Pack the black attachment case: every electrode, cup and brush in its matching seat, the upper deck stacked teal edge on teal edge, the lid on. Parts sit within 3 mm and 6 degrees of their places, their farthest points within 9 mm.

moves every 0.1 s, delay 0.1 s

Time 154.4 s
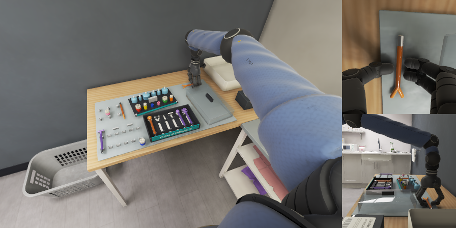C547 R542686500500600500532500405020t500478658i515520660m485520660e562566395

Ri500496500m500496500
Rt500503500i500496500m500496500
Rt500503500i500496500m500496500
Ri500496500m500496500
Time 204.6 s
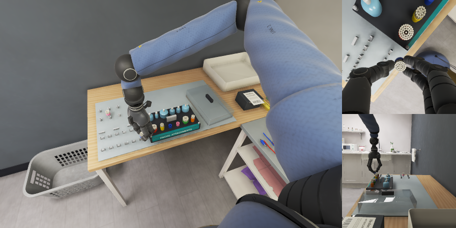C547 R468661372500600500579500439018t500479677i515520678m485520678e564536395

R539477524500496500500t500505498e548486491
R548489528500495500500
R550496529499495499500
R546504526499496499500m500495498
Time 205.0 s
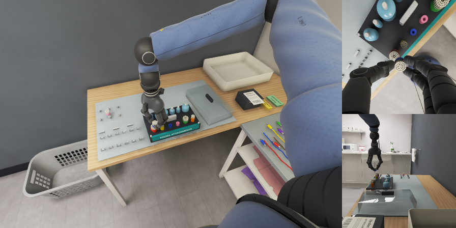C547 R484653382499600499583500444018t500480676i515520678m485520678e583530391

R538511522500496499500e537508491
R527513515e526506493
R516511509501498500500
R507506504
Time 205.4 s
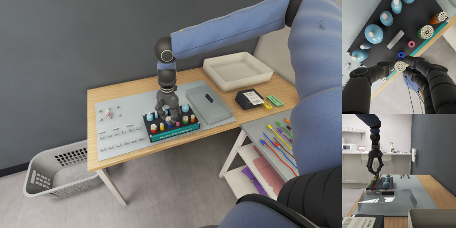C547 R499657391500600498585499448017t500480676i515520678m485519678e599532387

hold
R499499499
hold
hold
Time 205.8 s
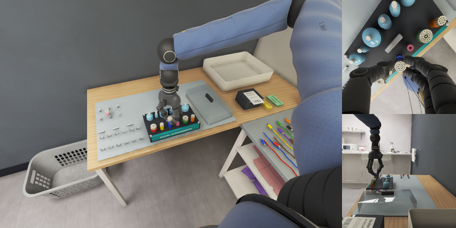C547 R500658392500600499586500448017t500480676i515520678m485519678e601533386

hold
R499501499500500498500
R498504499501500496500
R498507499
R499508499
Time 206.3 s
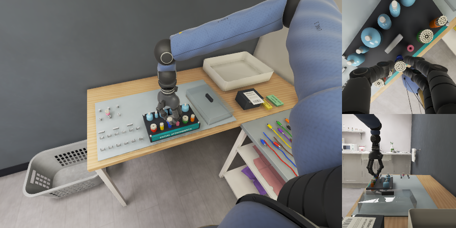C547 R499659392503600500586497449017t500480676i515520678m485519678e598533388

R500507498
R500506498
R500505498
R500504499
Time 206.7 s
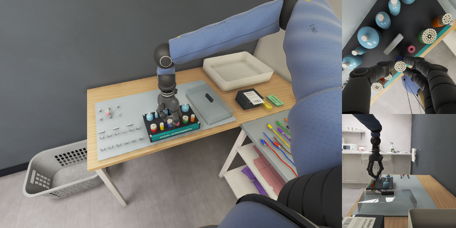C547 R500663392503600500586497448017t500480676i515520678m485519678e596535388

R499502499
R499501499
hold
hold
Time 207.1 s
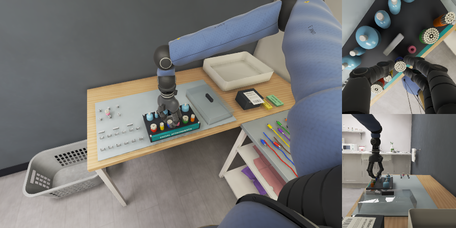C547 R500664392503600500586497448017t500480676i515520678m485519678e596536388

hold
Rt500502499i500498499m500498499
Rt500501500i500499500m500499500
Rt500499500i500502500m500502500
Rt500497500i500503500m500503500
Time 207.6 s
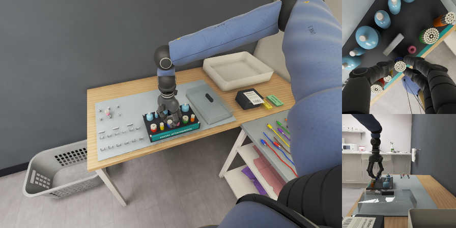C547 R500664392503600500586497448018t500479676i515520678m485520678e596536388

Ri500503500m500503500
hold
Rt500499500
Rt500499500
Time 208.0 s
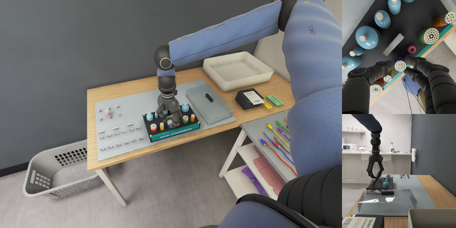C547 R500664392503600500586497448024t500476677i515522678m485522678e596536388

R500495499
R500489499
R499481499
R498475499500501499500
R491477501500502499500e495488501
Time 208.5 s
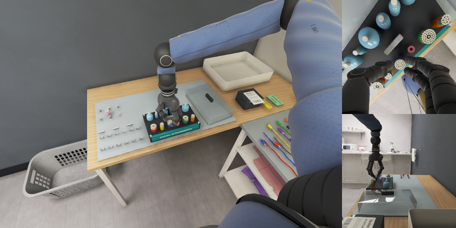C547 R500661392503600500586497448025t500475677i515523678m485523678e597534388

R481486504500503500500e484492504
R468494509500505500500e472498508
R455499514500508500500e459504511
R445498518500509500500e450504512
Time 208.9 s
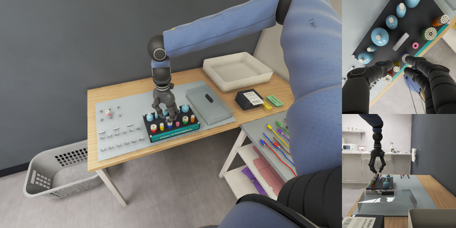C547 R492656394503600499583497444025t500475677i515523678m485523678e590531390

R440499519500510501500e441489508
R439499519501510501500e439486505
R439497519501510501500
R439498519501510501500
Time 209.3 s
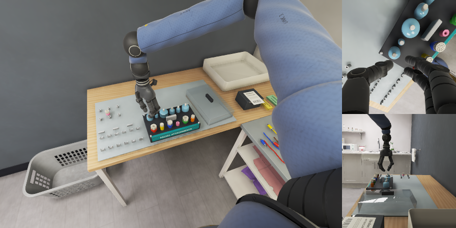C547 R469655402503600498575497433025t500475677i515523678m485523678e566527393

R440499520501510501500
R440500519501510501500
R439499519502511501500e443509496
R439503519502511501500
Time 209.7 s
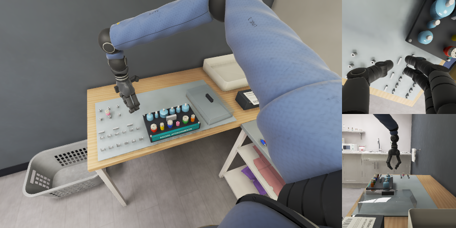C547 R444655411502600498564497423025t500475677i515523678m485523678e542530394

R439511519502510501500
R443521518501509501500
R448529517502509501500
R459529513502507501500
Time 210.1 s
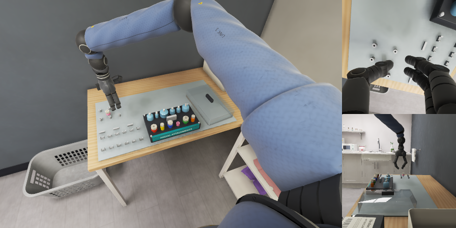C547 R422659418502600498553498415025t500475677i515523678m485523678e517538390

R473522508502505501500
R487512505
R496504502
hold
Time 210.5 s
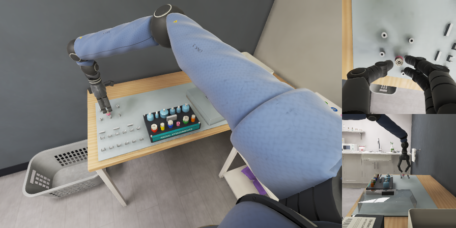C547 R407669423501600498545498411025t500475677i515523678m485523678e502547385

hold
R499505498t500501500i500499500m500499500
R498510498
R498512498500500501500
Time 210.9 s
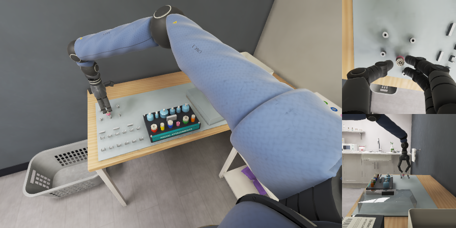C547 R406671424500600500545499411025t500475677i515523678m485523678e502548386

R499510498
R501507498
R500504498
hold
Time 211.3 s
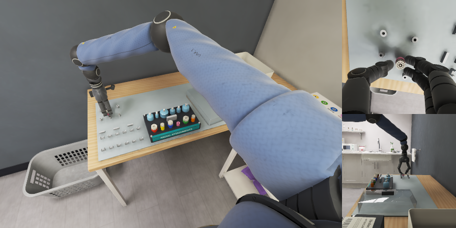C547 R406676423500600499545500411023t500476676i515522678m485522678e502551386

hold
R500499499
hold
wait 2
Rt500505500i500496500m500495500
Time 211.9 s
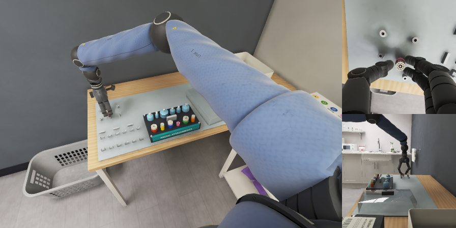C547 R406676424499600499545500411023t500476676i515522678m485522678e502551386

hold
Rt500505500i500496500m500495500
Rt500505500i500496500m500495500
Rt500499500i500496500m500499500
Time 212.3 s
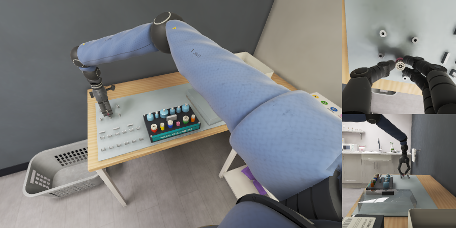C547 R406676424499600499545500411015t500481677i515519678m485518678e502551386

Rt500501500i500499500m500499500
Rt500504498i500498499m500497498
Rt500506498m500496498
R499495499m500497499
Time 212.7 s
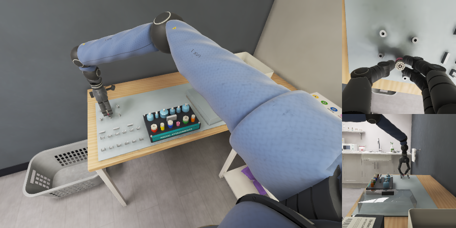C547 R406676424499600499545500411014t500481677i515518678m485517678e502551386

R499488499t500504499
R503477498501501500500
R510464496501502500500i500497499m500496499e513476504
R522455493500503500500
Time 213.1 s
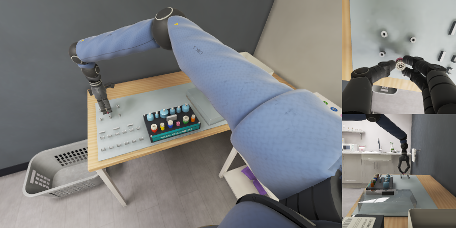C547 R406672423499600500545500411013t500482677i515518678m485517678e503549386

R536454489499505500500
R549462486499508500500t500505498e551470512
R558474485499509499500i500496499m500496499e557471510
R562485483499510499500e558479508
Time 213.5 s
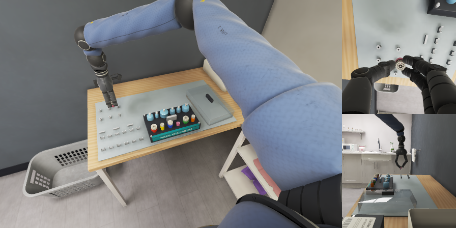C547 R423654419499600501536501407013t500482677i515518678m485517678e521535391

R563495482499510499500
R563498482499510499500m500495498
R563499482499510499500
R563500482498510499500
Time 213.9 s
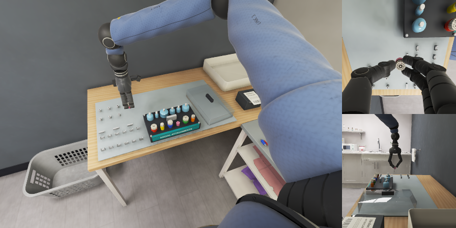C547 R448651412499600501523501403013t500482676i515518678m485517678e547528394

R564500482498510499500e562503498
R563500482499510500500e563500494
R563499482499510500500
R563500482499510499500
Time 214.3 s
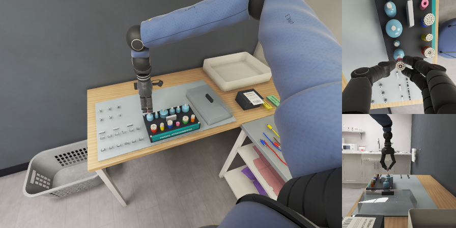C547 R475651405499600500509500400013t500482676i515518678m485517678e573528392

R562499483499510499500
R559503483499509499500
R554509484499508499500e552508484
R543514487499507499500
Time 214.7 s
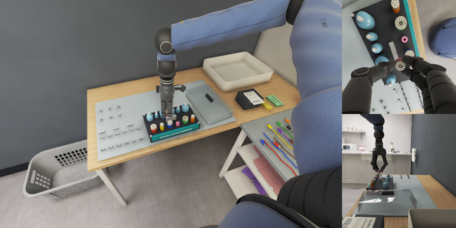C547 R500652398499600500495500400013t500482676i515518678m485517678e599530387

R528514491500505499500
R515511495
hold
hold
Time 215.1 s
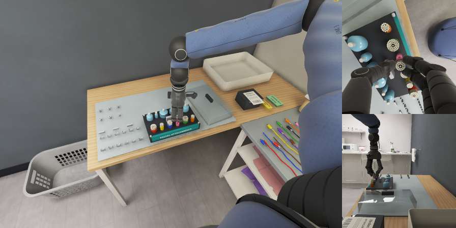C547 R511658396500600500489500401013t500482676i515517678m485517678e611534383

hold
hold
R500501499499501499500
R500505500
R500507500
